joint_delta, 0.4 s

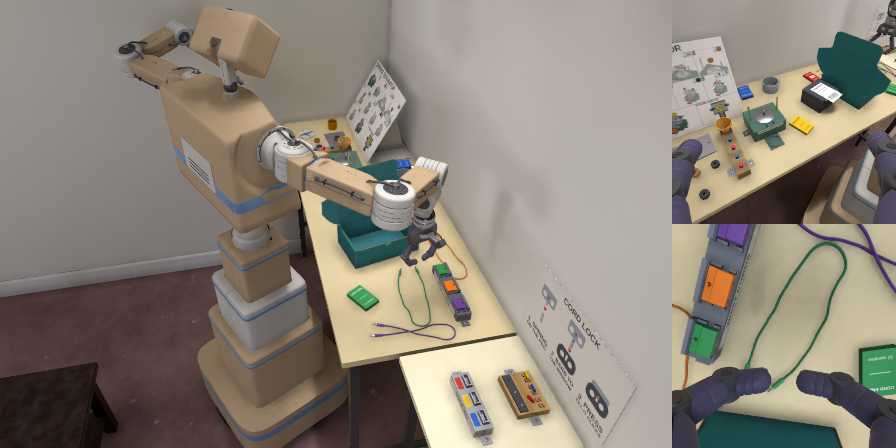R joints 86 80 -93 108 -83 -3 -56, 286 -490 128, 0 0 -100, -99 11 0, 17, tips 0 -17 130, 0 16 130. L joints 77 117 -64 113 -46 58 159, 285 421 395, 47 -75 -46, -82 -57 8, 126, tips 0 75 146, 0 -74 147. Torso joints 576. Base. Camera -540 -1229 1159, 46 63 -63, 80 -60 -3

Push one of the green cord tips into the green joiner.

R499502500499502500497499t500500500i500500500 L502501501503500499503500 B529545530
